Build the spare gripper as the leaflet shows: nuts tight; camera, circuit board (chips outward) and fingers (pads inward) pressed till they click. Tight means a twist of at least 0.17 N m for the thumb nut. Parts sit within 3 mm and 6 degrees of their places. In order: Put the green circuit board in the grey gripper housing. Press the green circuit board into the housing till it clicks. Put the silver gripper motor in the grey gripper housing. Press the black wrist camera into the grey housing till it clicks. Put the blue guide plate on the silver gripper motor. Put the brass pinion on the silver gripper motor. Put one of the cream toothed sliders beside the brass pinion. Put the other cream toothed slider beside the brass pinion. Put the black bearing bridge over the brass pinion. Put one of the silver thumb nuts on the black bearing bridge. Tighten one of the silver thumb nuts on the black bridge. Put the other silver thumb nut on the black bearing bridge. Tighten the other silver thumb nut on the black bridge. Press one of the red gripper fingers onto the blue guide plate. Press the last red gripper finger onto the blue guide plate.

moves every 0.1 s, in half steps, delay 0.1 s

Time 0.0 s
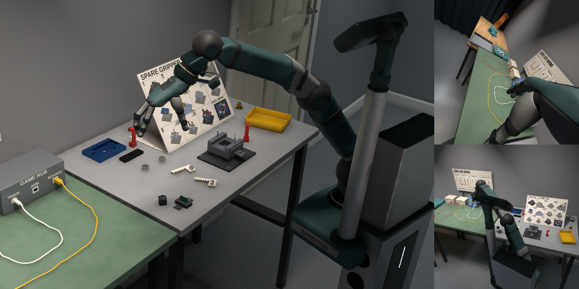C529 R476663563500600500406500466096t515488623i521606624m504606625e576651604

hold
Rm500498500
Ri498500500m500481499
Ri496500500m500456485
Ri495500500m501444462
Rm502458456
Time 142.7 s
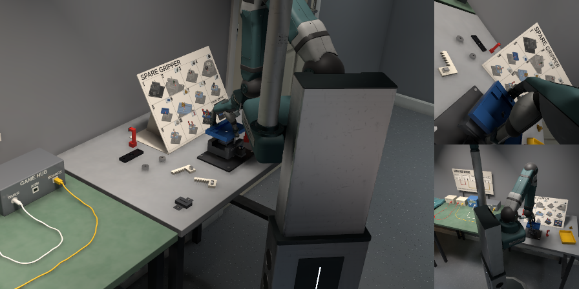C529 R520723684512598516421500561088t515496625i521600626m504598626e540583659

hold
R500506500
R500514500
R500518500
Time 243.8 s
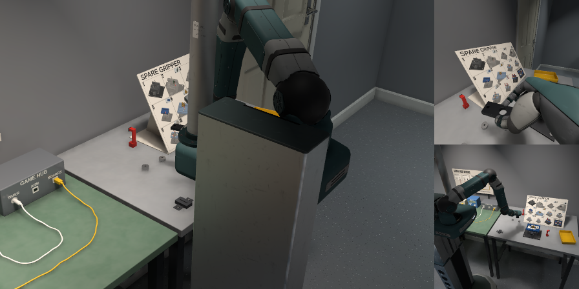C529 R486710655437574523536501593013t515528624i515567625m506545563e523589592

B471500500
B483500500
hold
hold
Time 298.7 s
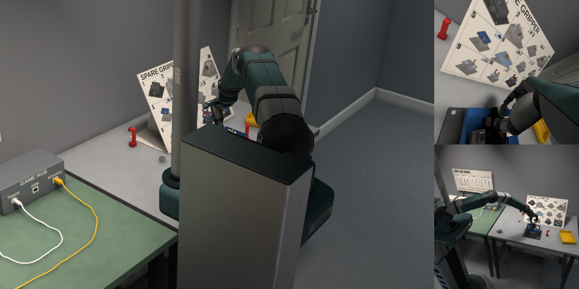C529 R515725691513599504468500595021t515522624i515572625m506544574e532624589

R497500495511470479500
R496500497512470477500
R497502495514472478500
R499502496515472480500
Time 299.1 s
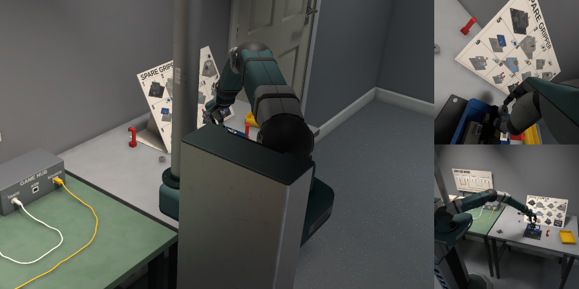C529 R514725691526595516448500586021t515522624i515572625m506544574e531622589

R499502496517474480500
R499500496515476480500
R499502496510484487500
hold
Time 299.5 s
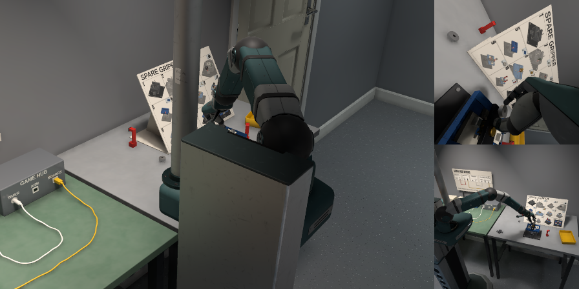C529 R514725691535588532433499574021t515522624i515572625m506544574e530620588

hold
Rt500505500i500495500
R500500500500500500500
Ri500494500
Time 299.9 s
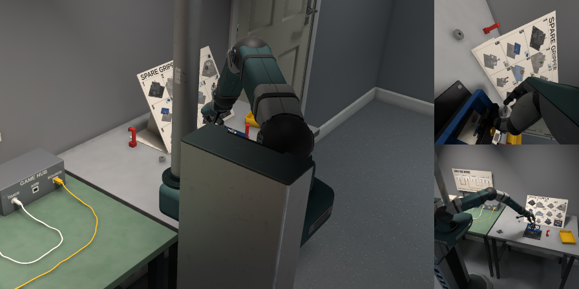C529 R514725691536587535431500572019t515523624i515571626m506544574e529620588

Rt500504500i500494500
Rt500504500i500494500
Ri500499500
Rt500501500i501497499
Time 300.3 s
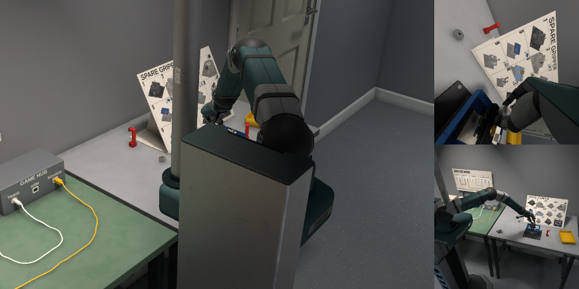C529 R514725691536587535431500572011t515528624i515565626m506544574e529620588

Rt500504499i501493498m500500499
Rt500508498i501488497m500500497
Rt500510497i501488496
R502498498500502502500t501510497i502488497m500500497
R504498501493510509500m500500497
R504496503485520516500m500500497
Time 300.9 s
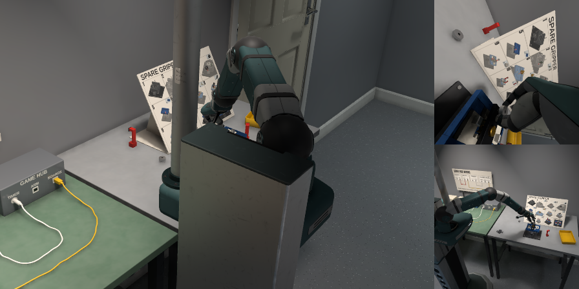C529 R514725691535587534432499573009t515530624i515564626m507544571e529620588

R503498505483526522500m500500497
R505498505484528522500
R506498503486528522500m500500497
R506498503487528520500
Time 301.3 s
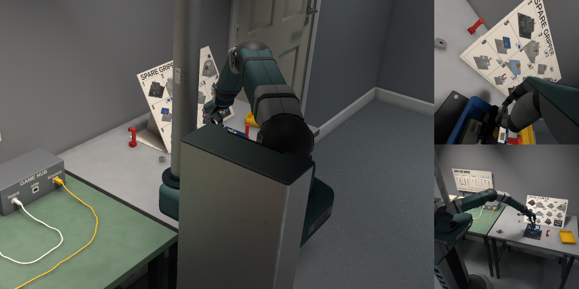C529 R514725691527595518447499585009t515530624i516564626m507544568e530622589

R506498501489530521500
R506498501490530523500m500500497
R506500501493530521500
R506500501493530521500
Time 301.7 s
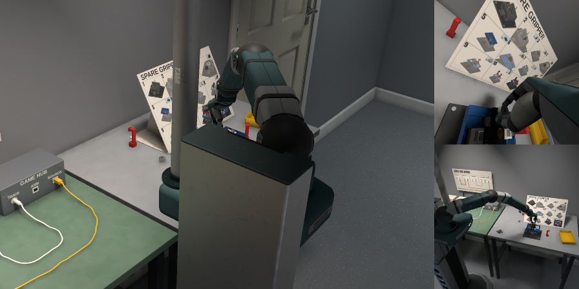C529 R514725691514599506466500594009t516530624i516564626m507544564e531624589

R506500499495532521500
R506500499495532521500
R506500499497532522500
R509500497499532522500
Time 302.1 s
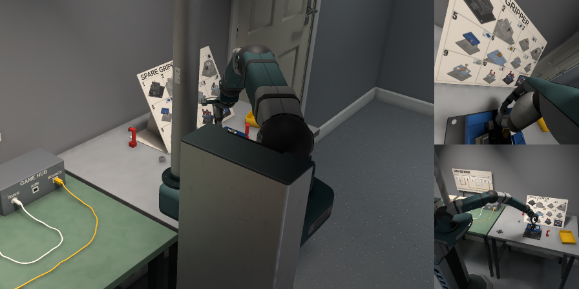C529 R514725691499600500488500599009t516530624i516564626m507544563e532624590

R509500497499532522500
R509500497501530522500
R507502495503530523500
R507502495503530523500
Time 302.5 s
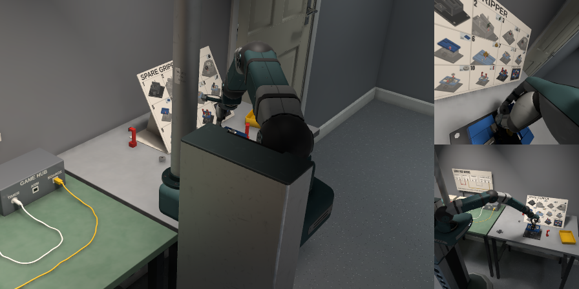C529 R515725691483598502510500600009t516530624i516564626m507544563e534623589

R507502495505530523500
R507502493505528523500
R507502493506528525500
R507502493508528526500
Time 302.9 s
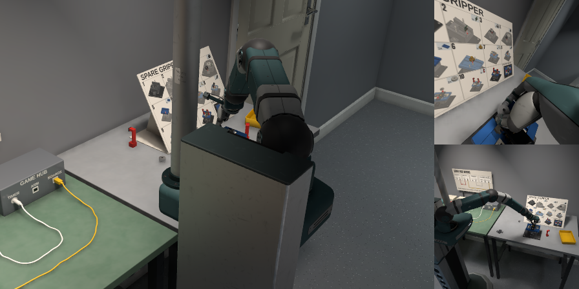C529 R515725691468594510530500595009t516530624i516564626m507544563e534621589

R507502491510526526500
R505504491512524524500
R505504491514524524500
R505504491514522526500
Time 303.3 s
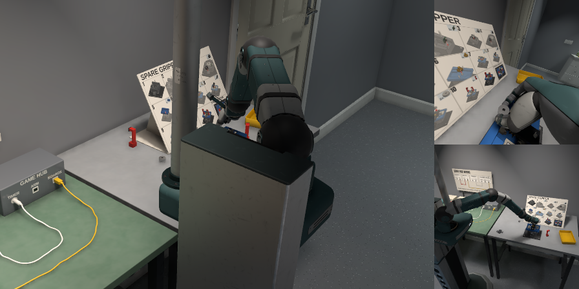C529 R515725691454585525547500588009t516530624i516564626m507544563e535620589

R505504491516522527500
R505504491516518525500
R505504493510512516500
hold
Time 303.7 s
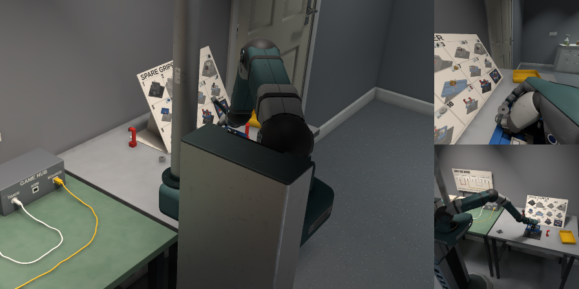C529 R515725691445573540559501581009t516530624i516564626m507544563e535621589

R503500494
hold
Rt500506499i500490497m500501500
Rt500502499i500497499m500501500
Rt500499500i500501500m500499500
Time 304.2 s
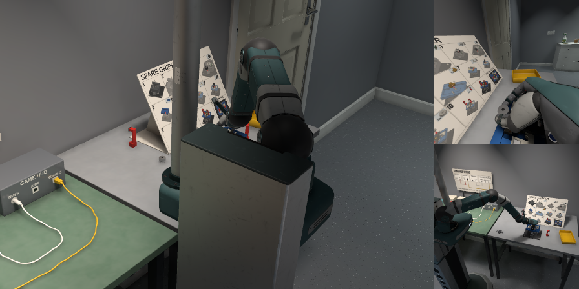C529 R515725691444572541560501580009t517530624i516564626m507544563e535621589

Rt500497500i501503500m500499500
Rt500495500i501504500
Rt499492500i500507499m500500505
Rt499495500i499505499m500499507
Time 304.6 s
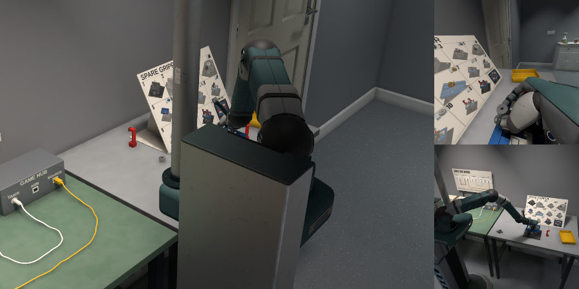C529 R516725690444572541560501580014t517527624i516568626m507544563e536621589

Ri499502499m500500508
R500500500500498498500m500500506
R500498502494492489500
R497496504487486480500m499500502
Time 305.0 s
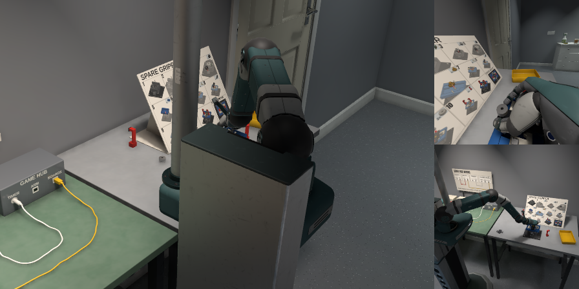C529 R516725690444572541560501580020t516522624i516572625m507543572e536621589

R497494504484480475500t499500500
R497496504484478473500m500500501
R497496504486478474500
R497496504488476476500
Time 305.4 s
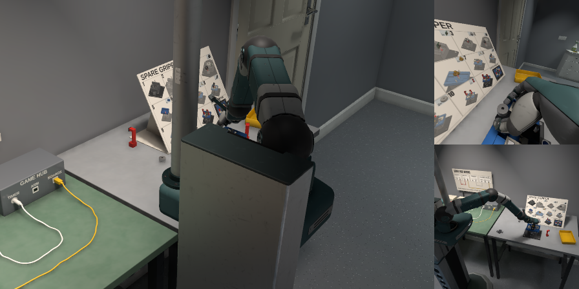C529 R515725691453584526549500587020t515522624i516572625m506543573e535619589

R497496504490474476500
R497498504490474474500
R495498503491472476500
R495498503493472477500
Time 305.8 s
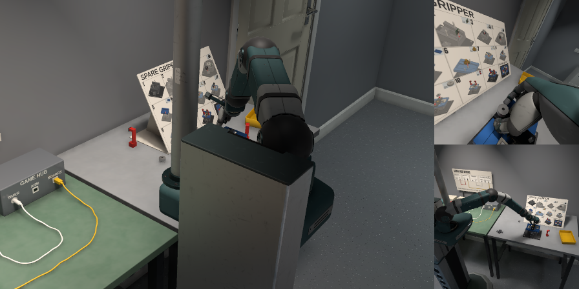C529 R515725691466593512533500594020t515522624i516572625m507543574e535620589

R496498501495472477500
R496498501495470477500
R496498501497470477500
R496498501499470478500
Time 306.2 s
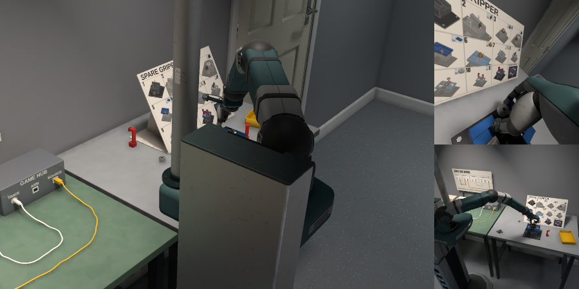C529 R515725691481598502513500599020t515522624i516572625m507543574e534622589

R496500499499470478500
R496500499501470478500
R496500499503468478500
R496498499503468478500
